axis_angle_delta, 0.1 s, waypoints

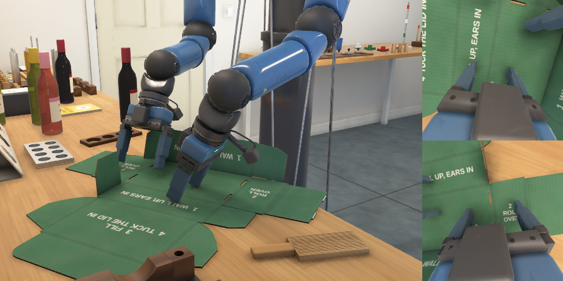R 484 -147 31, 46 1 -89, 1 -100 0, 94. L 542 6 19, 0 -41 -91, -100 -1 0, 70. Base. Camera 1227 413 371, -85 -43 -30, -46 89 0

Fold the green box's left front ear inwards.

right position: 1.8 0.0 -1.4; rotation: -0.09 0.99 -0.05 0.5
left position: -0.3 0.0 -1.0; rotation: 0.63 0.33 -0.70 0.7; gripper: 6.7
base: 0.0 0.0 0.0
